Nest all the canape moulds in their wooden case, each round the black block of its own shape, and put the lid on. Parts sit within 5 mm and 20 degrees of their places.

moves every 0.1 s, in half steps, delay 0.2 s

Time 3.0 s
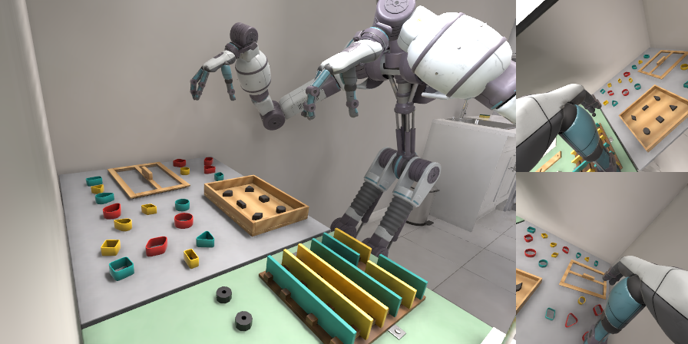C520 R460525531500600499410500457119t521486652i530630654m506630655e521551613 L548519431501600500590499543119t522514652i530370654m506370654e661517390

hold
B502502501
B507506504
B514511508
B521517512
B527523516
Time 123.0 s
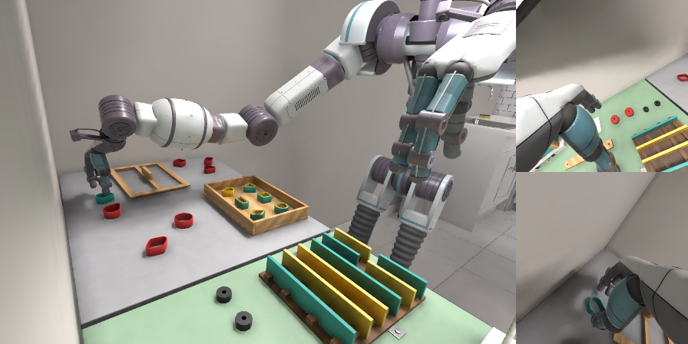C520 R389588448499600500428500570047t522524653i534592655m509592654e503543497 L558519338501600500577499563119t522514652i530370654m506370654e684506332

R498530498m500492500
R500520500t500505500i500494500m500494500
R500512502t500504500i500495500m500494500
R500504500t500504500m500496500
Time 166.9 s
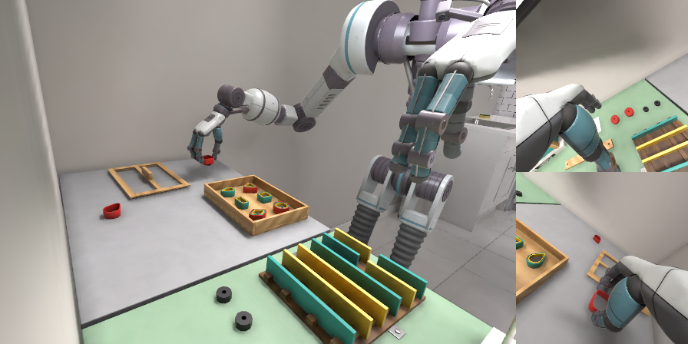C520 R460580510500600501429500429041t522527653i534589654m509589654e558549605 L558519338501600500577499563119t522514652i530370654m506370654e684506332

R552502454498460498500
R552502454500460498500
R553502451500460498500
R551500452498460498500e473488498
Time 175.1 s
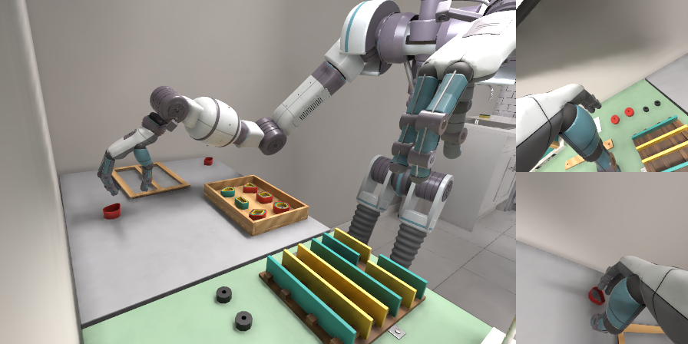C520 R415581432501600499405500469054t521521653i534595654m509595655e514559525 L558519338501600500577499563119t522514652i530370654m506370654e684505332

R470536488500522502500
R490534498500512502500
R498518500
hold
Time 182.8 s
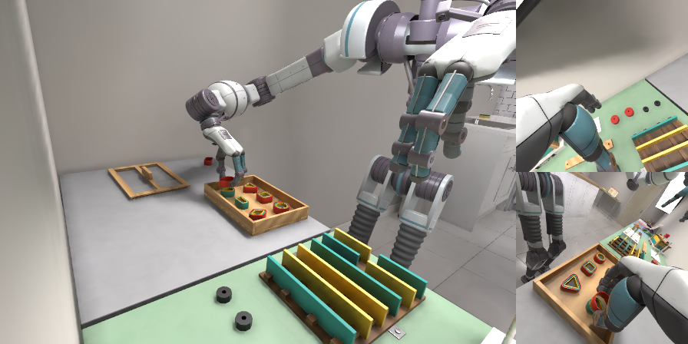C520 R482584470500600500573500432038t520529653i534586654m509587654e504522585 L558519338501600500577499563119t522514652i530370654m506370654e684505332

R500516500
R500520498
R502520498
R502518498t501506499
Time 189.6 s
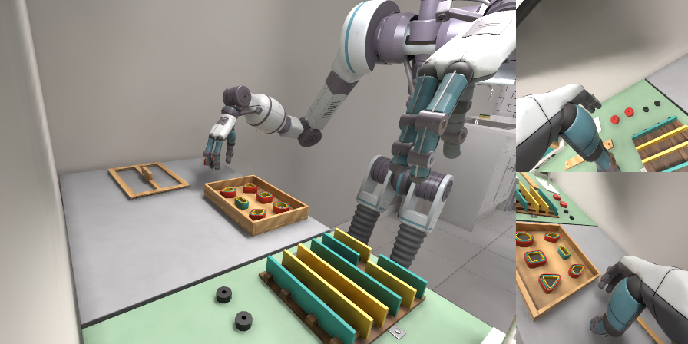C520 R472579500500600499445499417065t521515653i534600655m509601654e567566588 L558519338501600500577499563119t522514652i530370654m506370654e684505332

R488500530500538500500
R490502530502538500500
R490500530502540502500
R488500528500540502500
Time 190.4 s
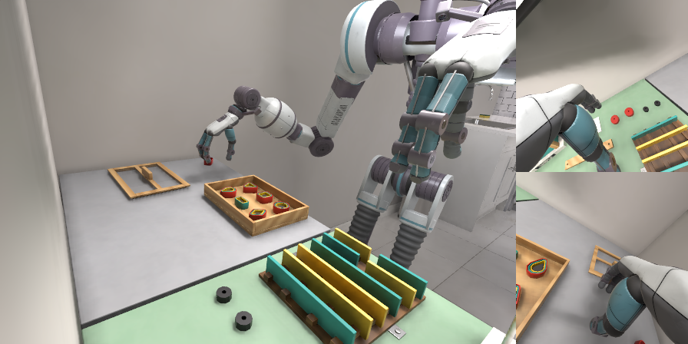C520 R467579512499600499409499458065t521515653i534600655m509601654e578573579 L558519338501600500577499563119t522514652i530370654m506370654e684506332

R488500528502540500500
R488500528502538502500
R490500528502538502500
R490500528502538500500
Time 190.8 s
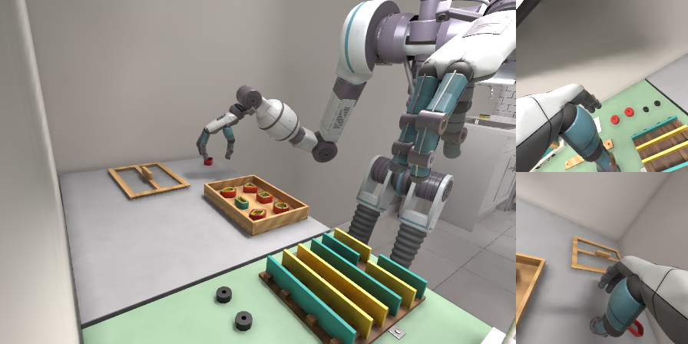C520 R465579519500600499401500490065t521515653i534600655m509601654e581578569 L558519338501600500577499563119t522514652i530370654m506370654e684506332

R488500528502538500500
R488500528502538500500
R488500528500540500500
R488500528502540500500
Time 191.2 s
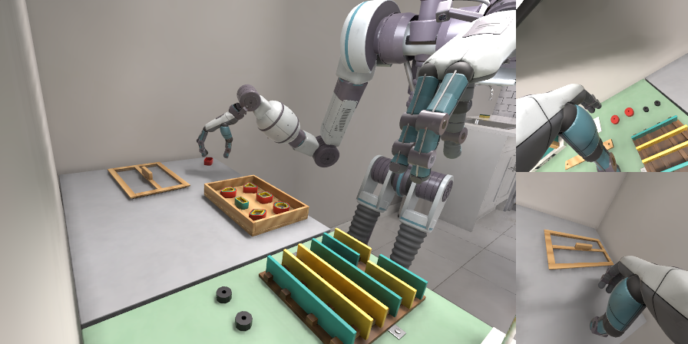C520 R462579526499600499402499518065t521515653i534600655m509601654e581581561 L558519338501600500577499563119t522514652i530370654m506370654e684506332

R490500528502538500500
R488500528502538500500
R488500528502538500500
R488500528502538500500
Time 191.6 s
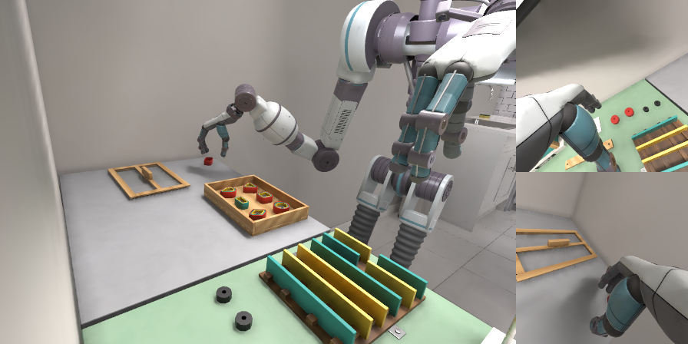C520 R460579531499600499410499543065t521515653i534600655m509601654e579582554 L558519338501600500577499563119t522514652i530370654m506370654e684506332

R488500528502538500500
R488500528502540500500
R488500528502540498500e467498473
R488500528500538498500e466496475
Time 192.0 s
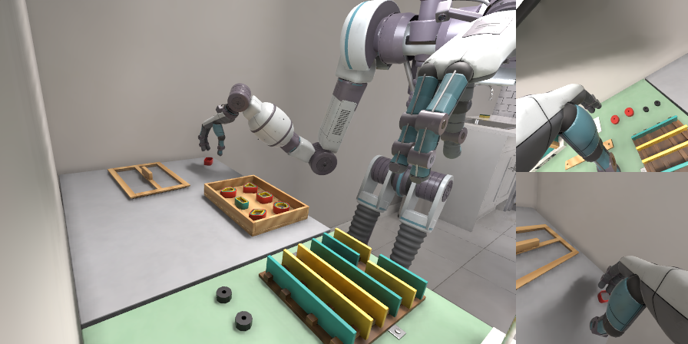C520 R458579539499600500428499569065t521515653i534600655m509601654e573584544 L558519338501600500577499563119t522514652i530370654m506370654e684506332

R488500528500538500500e465498473
R490504528502538500500e467498473
R488504528502538500500e464496473
R486504528502538500500e462492474
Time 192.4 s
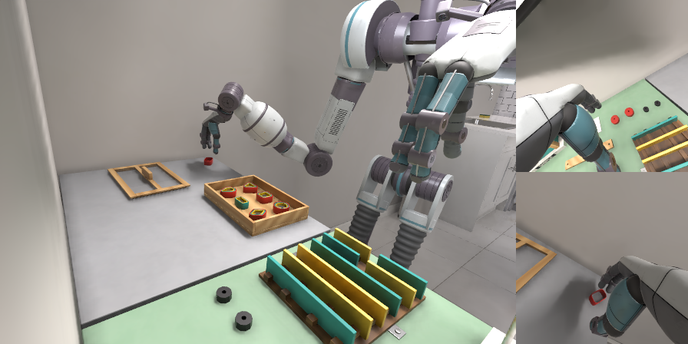C520 R456579545499600499448500586065t521515653i534600655m509601654e568583539 L558519338501600500577499563119t522514652i530370654m506370654e684505332

R488508528502540498500e464492475
R488508528500540500500
R490514526500538500500e466492463
R493520521502536498500e470494450
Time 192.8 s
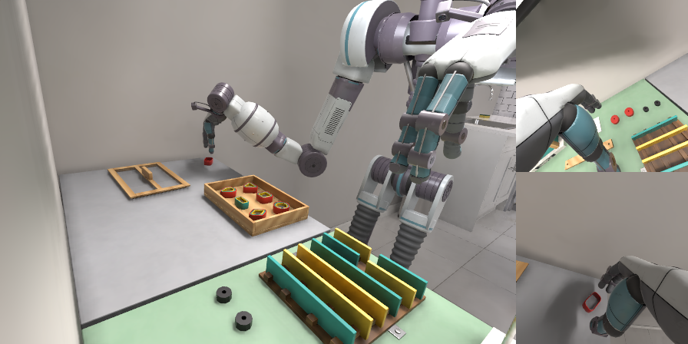C520 R453581551499600500479500598065t521515653i534600655m509601654e558582532 L558519338500600500577500563119t522514652i530370654m506370654e684505332

R494524513502530500500e479496455
R497528505502520500500
R500522500
R498506500500502500500
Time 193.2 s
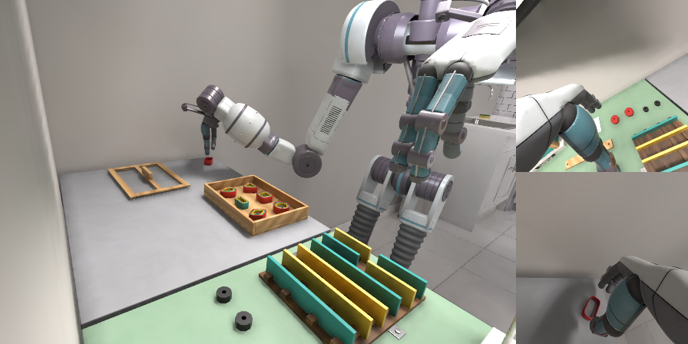C520 R451585555500600500503500600065t521515653i534600655m509601654e554581523 L558519338501600500577499563119t522514652i530370654m506370654e684506332

hold
R500500502
hold
R500500500
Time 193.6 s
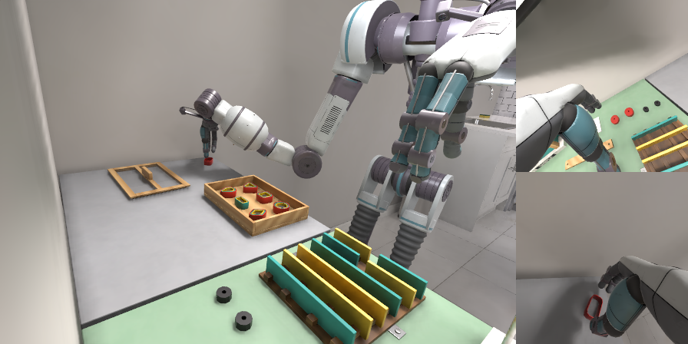C520 R451587556500600500506500600065t521515653i534600655m509601654e554581523 L558519338501600500577499563119t522514652i530370654m506370654e684506332

R500504500
R500518500
R500534500500498500500t501504500i500498500m500498500
R500538500t501507500i500495500m500495500
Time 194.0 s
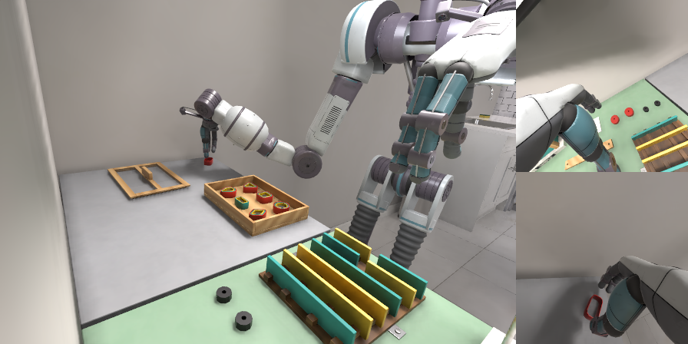C520 R451588556500600500505500600065t521515653i534600655m509601654e555581523 L558519338501600500577499563119t522514652i530370654m506370654e684506332

R500532500
R500522500i500495500m500495500
R500512500t500503500i500495500m500495500
R500504500t500503500i500495500
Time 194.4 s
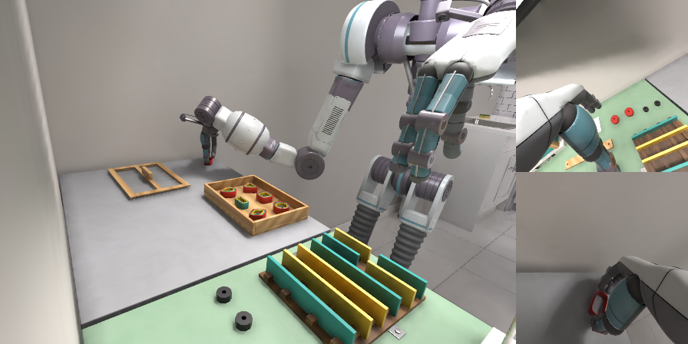C520 R451595556500600500505500600054t522521653i534596655m509596654e558582522 L558519338501600500577499563119t522514652i530370654m506370654e684506332

Rt499500500i500499500m501500500
Rt500504500i500499500m500500499
Rt500508499i499498499m500498499
Rt501509499
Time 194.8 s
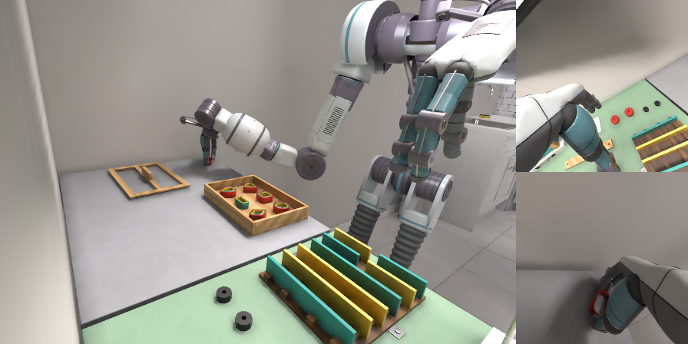C520 R451596556500600500505500600051t522522653i534593655m509593654e558582522 L558519338501600500577499563119t522514652i530370654m506370654e684506332

Rt501509499i499495500m500495500
R500496500i500495500
R500476500
R500456498500496500500i500495499m500495499
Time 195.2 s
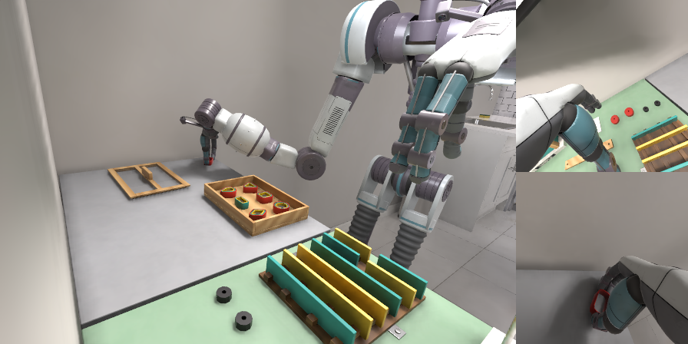C520 R451596556500600500505500600049t522524653i533593655m509593654e558582522 L558519338501600500577499563119t522514652i530370654m506370654e684506332

R501450496500482500500
R503458491500470500500e513504534
R508466485500464500500
R511470478500462500500t501508499m500496499
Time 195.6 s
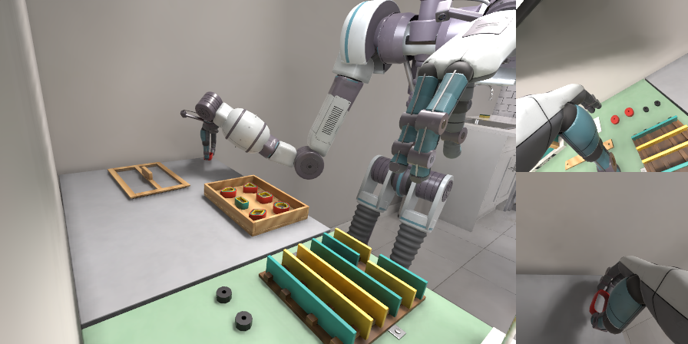C520 R451588555500600500496500600049t522523653i534592655m509593655e558582525 L558519338501600500577499563119t522514652i530370654m506370654e684506332

R512476472500462500500
R513482466498462500500
R515488463498462500500
R515490463498462500500
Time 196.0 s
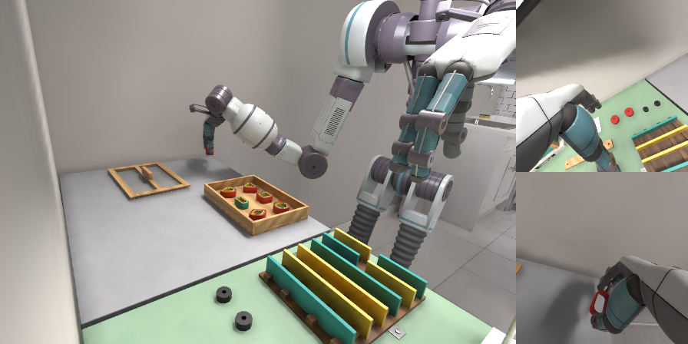C520 R453582550500600501468499595049t522523653i534592655m509593655e564583531 L558519338501600500577499563119t522514652i530370654m506370654e684506332

R515494463500462500500e533504529
R515498463500462500500
R515500463498462500500
R514500461498462500500
